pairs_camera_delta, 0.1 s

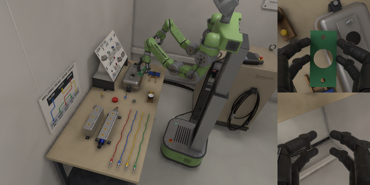R 167 -492 1928, -41 49 77, -77 -64 -1, 22, tips 18 -19 147, 18 19 146, -18 19 146, -18 -19 147. L 28 -182 1688, -26 89 38, -80 -42 43, 45, tips 18 30 146, 18 -30 147, -18 -33 147, -18 32 147. Base. Camera 1136, 7 -75 -66

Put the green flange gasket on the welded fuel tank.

R: position x=+0 y=+0 z=+1 rotation rx=-0.1 ry=+0.1 rz=-0.1 grip=+1 thumb thumb_x=+0 thumb_y=+0 thumb_z=+0 index index_x=+0 index_y=+1 index_z=+0 middle middle_x=+0 middle_y=+1 middle_z=+0 ring ring_x=+0 ring_y=+0 ring_z=+0 | L: position x=-46 y=-7 z=-4 rotation rx=-2.2 ry=-13.7 rz=-9.0 grip=+1 thumb thumb_x=+0 thumb_y=+0 thumb_z=+0 index index_x=+0 index_y=+0 index_z=+0 middle middle_x=+0 middle_y=+13 middle_z=-2 ring ring_x=+0 ring_y=-10 ring_z=-2 | base forward=+0 left=+0 turn_left=+0.0
